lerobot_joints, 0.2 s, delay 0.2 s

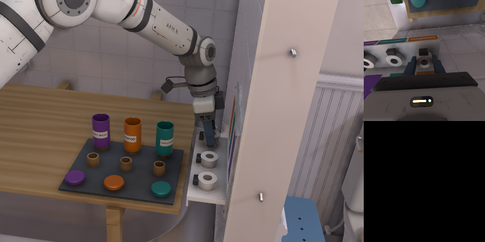R joints 26 47 75 -15 49 60, 656 -345 210, 5 -24 -97, 98 21 0, 41. Torso joints 582. Base. Camera -177 -507 735, 83 24 -50, 32 -95 7
{"j1.pos": 26.5, "j2.pos": 47.5, "j3.pos": 75.2, "j4.pos": -14.9, "j5.pos": 49.2, "j6.pos": 60.5, "grip.pos": 37, "t1.pos": 581.7, "forward.pos": 0.0, "left.pos": 0.0, "turn_left.pos": 0.0}

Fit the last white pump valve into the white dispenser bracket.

{"j1.pos": 26.6, "j2.pos": 48.7, "j3.pos": 75.4, "j4.pos": -15.2, "j5.pos": 47.8, "j6.pos": 60.8, "grip.pos": 28, "t1.pos": 581.5, "forward.pos": 0.2, "left.pos": 0.0, "turn_left.pos": 0.0}
